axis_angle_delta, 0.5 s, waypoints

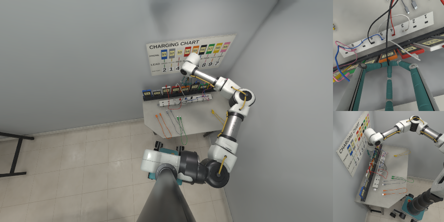R 654 -37 176, 8 0 -100, 50 87 4, 0, tips 0 -4 199, 5 4 199, -2 5 199. Base. Camera 35 6 1080, 35 7 -93, 20 -98 0

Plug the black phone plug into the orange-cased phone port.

position: 0.0 -0.1 -1.1; rotation: -0.56 0.83 -0.07 0.5; gripper: 4.7; thumb: 0.0 2.8 -1.2; index: -3.3 -2.0 -1.9; middle: 3.1 -2.2 -1.8
base: 0.0 0.0 0.0
